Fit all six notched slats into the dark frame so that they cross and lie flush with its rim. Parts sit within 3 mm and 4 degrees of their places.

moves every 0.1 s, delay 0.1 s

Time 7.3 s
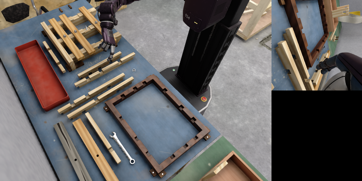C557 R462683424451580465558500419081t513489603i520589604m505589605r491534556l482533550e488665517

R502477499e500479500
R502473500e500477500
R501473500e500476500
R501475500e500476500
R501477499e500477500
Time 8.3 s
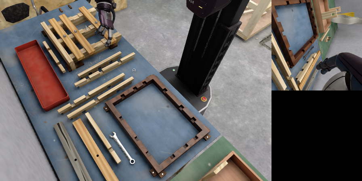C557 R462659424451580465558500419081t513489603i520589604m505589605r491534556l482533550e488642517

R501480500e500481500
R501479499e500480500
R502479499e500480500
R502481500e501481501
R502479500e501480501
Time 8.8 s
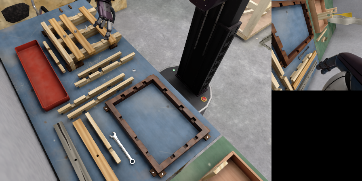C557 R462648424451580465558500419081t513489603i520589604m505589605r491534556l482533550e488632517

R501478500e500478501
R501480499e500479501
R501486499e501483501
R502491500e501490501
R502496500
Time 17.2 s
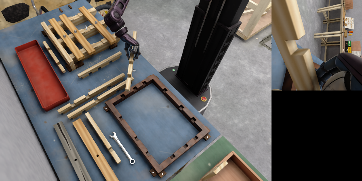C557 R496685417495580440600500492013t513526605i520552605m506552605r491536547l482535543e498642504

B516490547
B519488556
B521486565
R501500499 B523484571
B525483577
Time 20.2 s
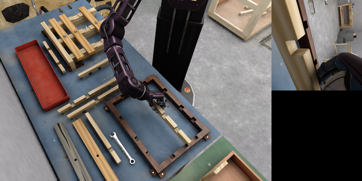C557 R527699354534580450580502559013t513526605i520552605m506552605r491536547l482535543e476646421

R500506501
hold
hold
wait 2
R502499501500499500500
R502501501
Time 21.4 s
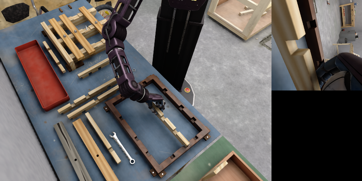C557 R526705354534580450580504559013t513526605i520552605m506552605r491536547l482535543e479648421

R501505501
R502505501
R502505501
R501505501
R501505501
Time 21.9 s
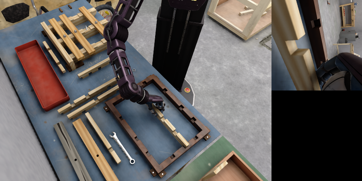C557 R527708354533580450580504559013t513526605i520552605m506552605r491536547l482535543e480649421

R501505501
R501505501
R501505501
R501506501
R501505501
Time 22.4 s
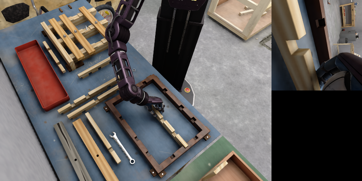C557 R526711354534580450580504559013t513526605i520552605m506552605r491536547l482535543e482650421

R501505501
R501505501
R501503501
hold
R501500501
hold
Rt501512496i500495499m499495498
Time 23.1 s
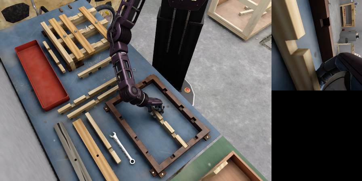C557 R526713354533580450580504559014t513526605i520553606m505552606r491536547l482535543e484651420

Rt501505499i500498500m500498500
Rt500499500i500501500m500501500
R501499501t500497500i500503500m500503500
R501498501t500495500i500505500m500505500
R501495501t500492500i500508500m500509500r500499503l500500501
R501491501t500494500i500506500m500507500l500498505
R501483501m500504500r500499506l500499503
R501475501e486490501
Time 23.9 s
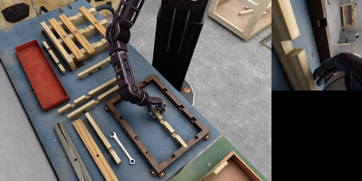C557 R526710354533580450580504559031t513518605i520561606m505561605r491535549l482534546e482650421

R501468501l501499502e483488501
R500464502500501500500r500500502l501499503e482488503
R494467506501505500500r500500502e478490510
R486474512501510500500e474491519
R475482519502517500500l500500501
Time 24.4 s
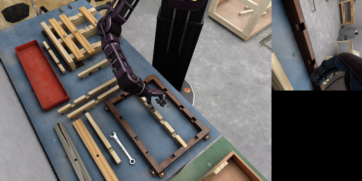C557 R524694355530580448583504555032t513517605i520561606m505561605r491534554l482533549e473645423

R466490525502523500500r500499501
R461496530502527500500
R458499532502529500500
R457500532503529500500
R457500531503529500500
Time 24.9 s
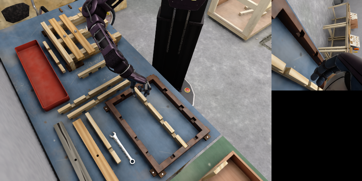C557 R503690369504582443599503512032t513517605i520561606m505562605r491534556l482533550e456640446

R458500530503529499500
R457500531503530499500
R456499532502530499500
R457499531502530499500
R457500531503530498500
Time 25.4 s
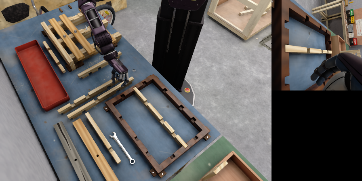C557 R478690386477585453591502459032t513517605i520561606m505561605r491534556l482533550e446626468

R458500530502530498500
R462500527502527498500
R467500524501523499500
R469500521501522499500e499483512
R471500520501521498500e501488515
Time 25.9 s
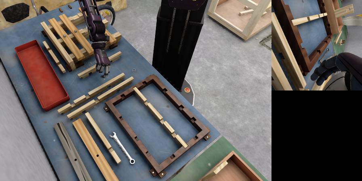C557 R457690400462588471563501422032t513517605i520561606m505562605r491534556l482533550e444613482

R472499520501520498500e506500521
R470500522501520499500
R464499524501524499500
R458499528501528499500e517517532
R455499530500529498500e522525533
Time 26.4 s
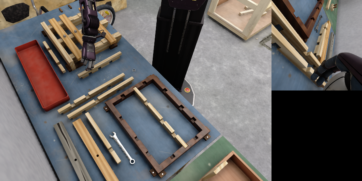C557 R439690412457590489527501404032t513517605i520561606m505562605r491534556l482533550e447612493

R454500531500530498500e522527526
R455500530500530498500e516521515
R455500530500530498500
R454500530499531497500
R453499531499531498500
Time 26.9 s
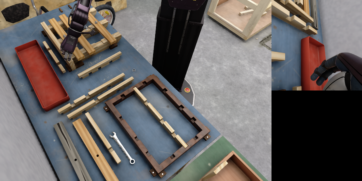C557 R414690428462592512473501404032t513517605i520561606m505562605r491534556l482533550e456623504

R453499530498530498500
R454499530498530499500
R457499528498528499500
R463499524499524499500
R474499517499518499500
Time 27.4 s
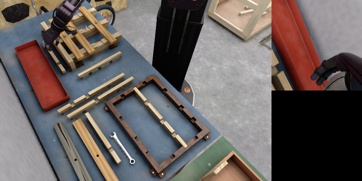C557 R390690444476594525428500430032t513517605i520561606m505562605r491534556l482533550e457628502

R484499511499512500500
R493499506500506501500e495498493
hold
R501499501
hold
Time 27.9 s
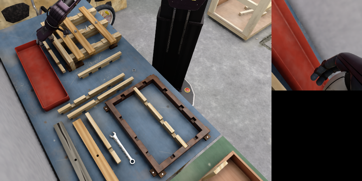C557 R384690449480594528419500442032t513517605i520561606m505562605r491534556l482533550e455628498

hold
Rt500498500i500503500m500498499
Rt500491501i498511501m499487491
Rt499481501i496521501m499479478
Rt500476499i495522499m500480468
Rt500481498i495516497m501488470
Ri496508497m501497482
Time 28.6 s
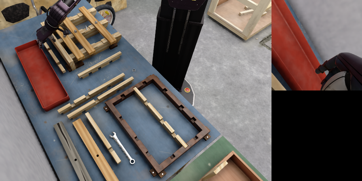C557 R384690448480594528419500442052t512496605i516584606m505539578r491534556l482533550e455628498

Rm500498492
Rm500499495
hold
hold
hold
hold
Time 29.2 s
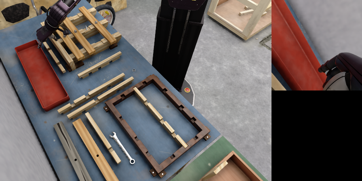C557 R384690448480594528419500442060t513490603i513588604m505536563r491534556l482533550e455628498

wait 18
R502500500t500515501i500490501
R501502500t500517501i500488501
R501503501t500515501i500488501
R502505501t500514500i500489500
R502506501t500513500i500488500
R502507500t500507500i500489500
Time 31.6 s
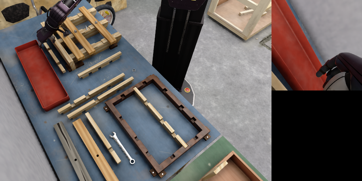C557 R384692448480594528419500442035t513508604i513574606m505536563r491534556l482533550e455629497

R502507501t500503500i500496500
R502508501t500501500i500495500
R502508501t500499500i500499500
R502508501t501507499i501490498m500500499r500500499
R502507501t500502500i500498500r501500500
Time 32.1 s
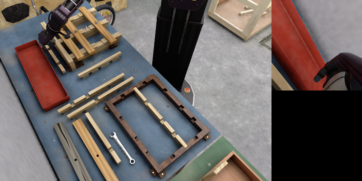C557 R384697448480594528419500442021t513516604i513563606m505536563r491534556l482533550e455631496

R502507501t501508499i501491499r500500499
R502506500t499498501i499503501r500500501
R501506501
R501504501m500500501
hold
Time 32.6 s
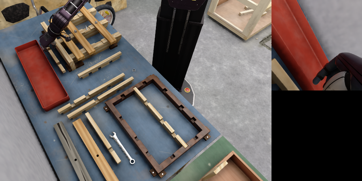C557 R384701448480594528419500442016t513519605i513559605m505536562r492533556l482533550e456633494

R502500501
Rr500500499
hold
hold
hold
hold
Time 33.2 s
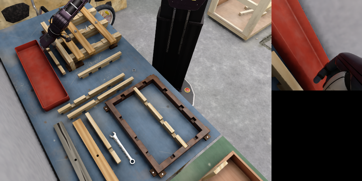C557 R383701448480594528419500442019t512517605i513561606m505536563r492533555l482533550e456634494

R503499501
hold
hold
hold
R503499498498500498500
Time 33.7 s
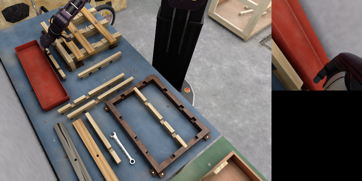C557 R384701448480594528419500442019t512517605i513561606m505536563r492533555l482533550e456634494

R505498495495500496500
R507497491491500494500
R510497486487500491500
R513497480482500487500
R515497477479500485500
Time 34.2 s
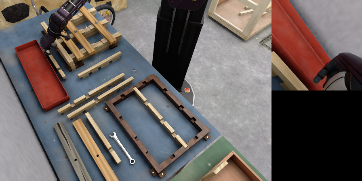C557 R387701443491599514419501442019t512517605i513561606m505536563r492533555l482533550e456633495

R514497478480500487500
R512497483484501489500
R509498488489501492500
R507498493493500495500
hold
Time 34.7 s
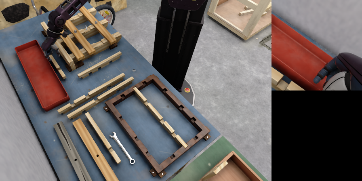C557 R393700432511598485418501443019t512517605i513561606m505536563r492533555l482533550e456634493

hold
R502499501499500500500
hold
hold
R502504500
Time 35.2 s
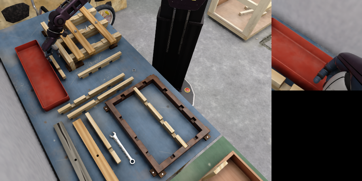C557 R393700432512598483418500442019t512517605i513561606m505536563r492533555l482533550e456635493

R502510500
R502517501
R502521501
R502520500
R503516500
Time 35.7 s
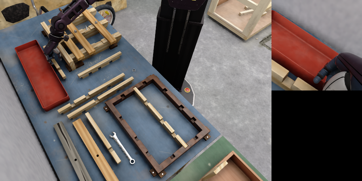C557 R393708432513598483418500442019t512517605i513561606m505536563r492533555l482533550e457639489

R503510501
R502506501
hold
hold
hold
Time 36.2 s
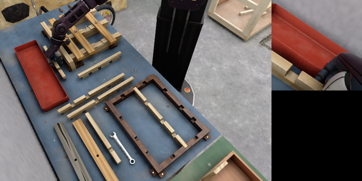C557 R393713432513598483418500442019t512517605i513560606m505536563r492533555l482533550e458642486

Ri500501499
hold
hold
Ri500502500
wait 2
R501498499t501507500i500498501
R499498498i500497501
R499498498t500507499i499496500
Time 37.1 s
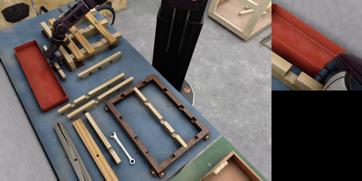C557 R393712431512598483418500442016t513520605i513560605m505536563r492533555l482533550e458642486

R500498499t500506500i500495500
Rt500505500i500495500
Rt500504500i500495500
R502499501t500501500i500494500
Rt500506498i500495498m500500499
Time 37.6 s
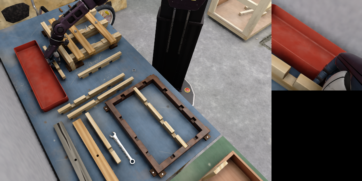C557 R392712431512598483418500442006t513526605i513554606m505536563r492533555l482533550e458642484

Rt501513496i502490497m500500498r500500498l501501498
Rt501518494i502487495m500500497
R502498501r500500497
R502496501i502485495m500500497l500500498
R502492500m500500497r500500498
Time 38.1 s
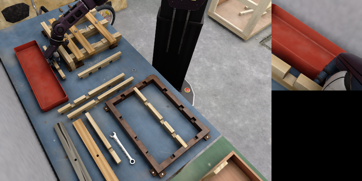C557 R392712431513598483418500442004t513528605i513553605m505536560r492534553l482534548e458642484

R502487500r500500498l500500498
R503479500m500500497r500500498l500500498
R503471501
R502463501m500500497r500500498l500501498
R503460501e491474515
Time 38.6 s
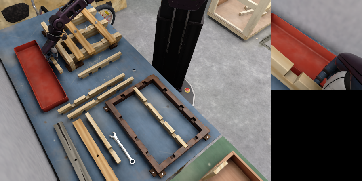C557 R392702431512598483418500442004t512528605i513553605m505537556r492533550l482533545e456637489

R506461499501498500500e493476513
R511464497501495500500t502516494m500501498r500501499l500501499e497481512
R522472495501490501500e501488513
R533481491501484501500
R545489488501478502500
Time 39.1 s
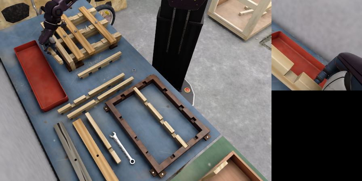C557 R398685429513598486425500434005t513528604i513553605m505537553r492534548l482535543e454626498

R552495485502473502500r500501499
R557499483502471502500
R558500483502470502500
R558500484501470503500e498496500
R558499483500471503500e495494497
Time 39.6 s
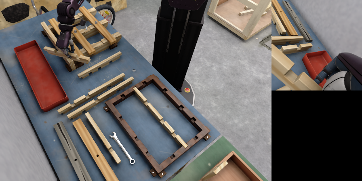C557 R425683421512599496465500406005t513528604i513553605m505537553r492535547l482535543e457626503

R559500483500471503500t501515495r499501499
R557500484500471503500
R552500485500473502500
R545500487500477502500
R534499491500483502500
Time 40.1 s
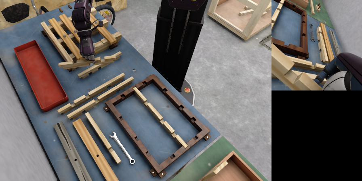C557 R453683413508600501514500401005t513528604i513553605m505537553r491536547l482535543e453623499

R522499495500489501500
R511500498499495500500
R505500499499498500500
hold
hold
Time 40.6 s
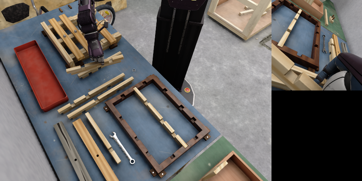C557 R460683410506600502528500404005t513528604i513553605m505537553r491536547l481535543e451621495

hold
hold
R501500501
hold
hold
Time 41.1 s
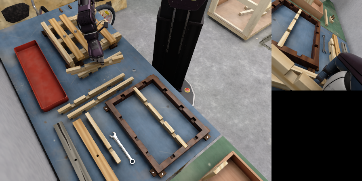C557 R460683410506600502528500404005t513528604i513553605m505537553r491536547l481535543e451621495

hold
B500503504
B502512517
R503499500 B504524535
B505535550
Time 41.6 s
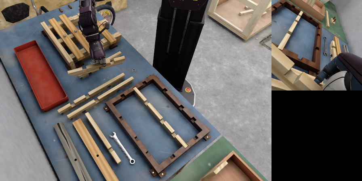C557 R464684407506600502531500405005t513528604i513553605m505537553r491536547l481535543e452621492

B505544562
B505547566
B506545564
B505539556
B504530543
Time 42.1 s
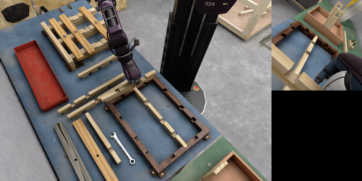C557 R505683379505600503552500414005t513528604i513553605m505537553r491536547l481535543e471621462

B502518526
hold
hold
hold
hold
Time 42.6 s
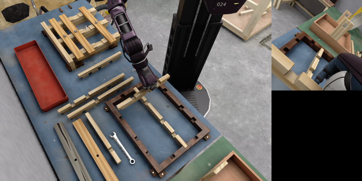C557 R516684374505600503557500418005t513528604i513553605m505537553r491536547l481535543e481621451

hold
hold
hold
hold
R501504500
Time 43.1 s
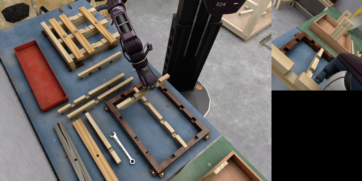C557 R516683374505600503557500418005t513528604i513553605m505537553r491536547l481535543e480621451

R502510500499500500500
R503519500497499501500
R504527500496499501500
R504530500496499501500
R504529500496499501500
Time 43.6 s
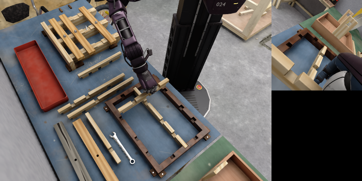C557 R517693374504600499558497418005t513528604i513553605m505537553r491536547l481535543e482625451

R503523500
R502515500498500500500
R501506500
hold
hold
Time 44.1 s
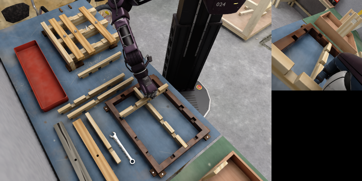C557 R518702374504600496558494419005t513528604i513553605m505537553r491536547l481535543e485632451

hold
hold
R501500499
hold
R501499499
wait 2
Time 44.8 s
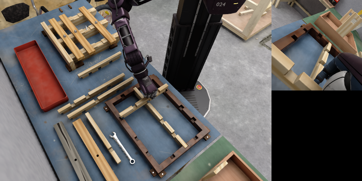C557 R518702373504600496558494419005t513528604i513553605m505537553r491536547l481535543e485632451

R501500500
R501502500499500501500
R502504500499499502500
R502505500
R501505500
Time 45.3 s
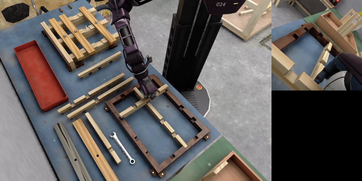C557 R518703373503600495559494420005t513528604i513553605m505537553r491536547l481535543e485632451

R501505499
R501505499
R501506500
R501506500
R501504500
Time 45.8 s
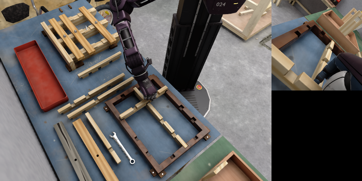C557 R518706373503600495559494420005t513528604i513553605m505537553r491536547l481535543e486634450

R501502500
hold
hold
hold
R501500500500501500500
